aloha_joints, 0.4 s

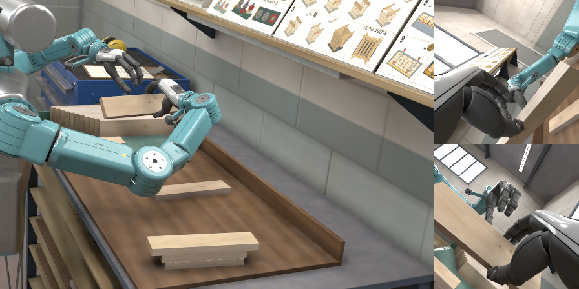R joints 83 18 -51 74 137 -64 -63, 522 58 214, -19 76 -62, -15 60 79, 51, tips 17 14 125, 22 80 125, 4 81 125. L joints 99 65 -61 133 87 -34 3, 464 87 261, 47 -48 -74, -20 76 -62, 40, tips 15 -20 125, 21 -75 126, 4 -75 125. Torso joints 203. Base. Camera -123 -1660 696, 42 85 -31, 90 -42 10
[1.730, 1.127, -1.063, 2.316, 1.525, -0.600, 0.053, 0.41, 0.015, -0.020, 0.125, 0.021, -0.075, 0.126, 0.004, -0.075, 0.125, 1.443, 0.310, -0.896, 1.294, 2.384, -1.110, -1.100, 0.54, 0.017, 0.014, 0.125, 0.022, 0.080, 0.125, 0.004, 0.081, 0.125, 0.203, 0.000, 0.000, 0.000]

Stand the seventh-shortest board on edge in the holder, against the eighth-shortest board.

[1.693, 1.082, -1.112, 2.326, 1.394, -0.565, 0.117, 0.27, 0.015, -0.028, 0.125, 0.021, -0.066, 0.126, 0.004, -0.067, 0.125, 1.445, 0.311, -0.896, 1.295, 2.385, -1.109, -1.097, 0.38, 0.020, 0.054, 0.112, 0.021, 0.055, 0.120, 0.004, 0.065, 0.122, 0.203, 0.000, 0.000, 0.000]
